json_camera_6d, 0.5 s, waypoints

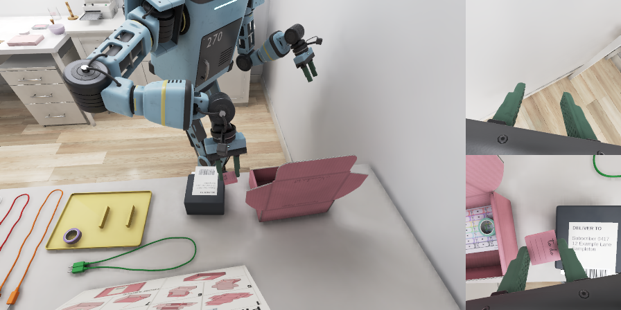R -12 58 713, 10 86 50, -97 19 -14, 39. L 378 -375 1127, 50 79 35, -57 61 -56, 50. Base. Camera 693, 1 -67 -74
{"right": {"position": [-0.012, 0.058, 0.713], "rotation": [0.215, 0.473, -0.855, -0.972, 0.192, -0.138], "gripper": 0.039}, "left": {"position": [0.378, -0.375, 1.127], "rotation": [0.656, -0.080, -0.751, -0.565, 0.608, -0.558], "gripper": 0.050}, "base": [0.000, 0.000, 0.000]}

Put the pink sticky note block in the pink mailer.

{"right": {"position": [0.190, 0.055, 0.720], "rotation": [0.139, 0.495, -0.858, -0.979, 0.198, -0.045], "gripper": 0.035}, "left": {"position": [0.378, -0.375, 1.127], "rotation": [0.656, -0.080, -0.751, -0.566, 0.607, -0.559], "gripper": 0.050}, "base": [0.000, 0.000, 0.000]}
